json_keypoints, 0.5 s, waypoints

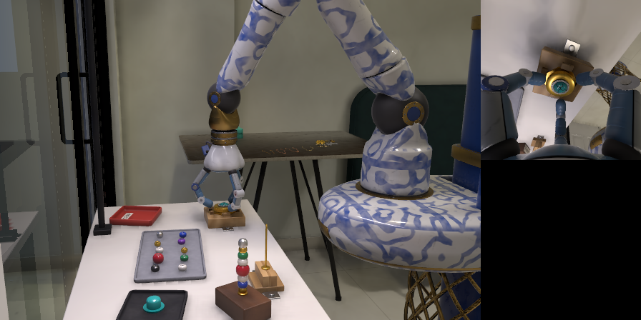R 409 -130 37, 0 0 -100, -99 15 0, 52, tips 0 -34 134, 29 17 134, -30 17 135. Base. Camera 550 915 385, -16 -96 -22, -99 17 0
{"arm": {"points": [409.4, -129.7, 157.4, 444.6, -135.2, 37.3, 373.9, -124.4, 37.5], "thumb": [0.0, -33.5, 134.5], "index": [29.2, 17.0, 134.1], "middle": [-29.6, 16.7, 134.5]}, "base": [0.0, 0.0, 0.000]}

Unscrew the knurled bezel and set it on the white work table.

{"arm": {"points": [409.8, -129.2, 150.4, 442.5, -143.9, 30.4, 376.2, -116.0, 30.4], "thumb": [0.0, -34.2, 134.7], "index": [29.4, 17.0, 134.2], "middle": [-29.6, 16.6, 134.8]}}
